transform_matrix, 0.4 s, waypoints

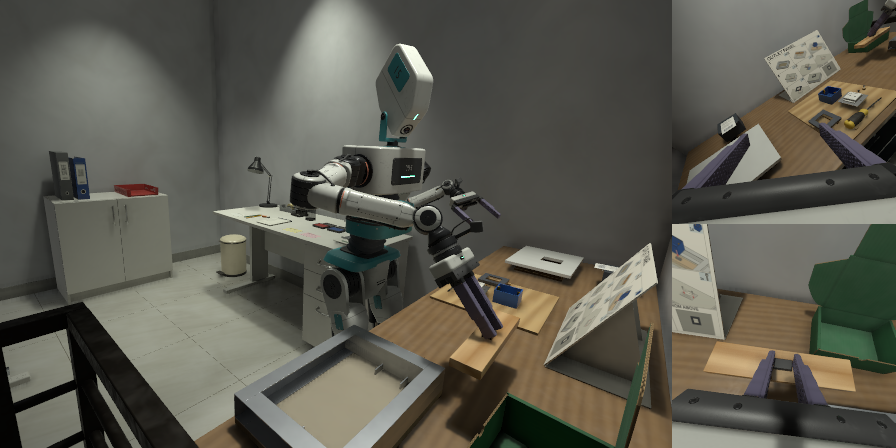R 618 -408 945, 64 2 -77, 3 -100 0, 33. L 309 406 1014, 85 -33 -42, -45 -86 -23, 128. Base. Camera 797 -1096 1296, -65 72 -23, 73 68 4
right matrix: 0.767 0.028 0.641 0.618 0.022 -1.000 0.018 -0.408 0.641 0.000 -0.767 0.945; gripper: 0.033
left matrix: 0.288 -0.448 0.846 0.309 -0.384 -0.864 -0.327 0.406 0.877 -0.231 -0.421 1.014; gripper: 0.128
base: 0.000 0.000 0.000

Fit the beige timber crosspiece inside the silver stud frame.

right matrix: 0.768 0.025 0.640 0.556 0.021 -1.000 0.014 -0.537 0.641 0.002 -0.768 0.938; gripper: 0.023
left matrix: 0.288 -0.448 0.846 0.309 -0.384 -0.864 -0.326 0.406 0.877 -0.231 -0.421 1.014
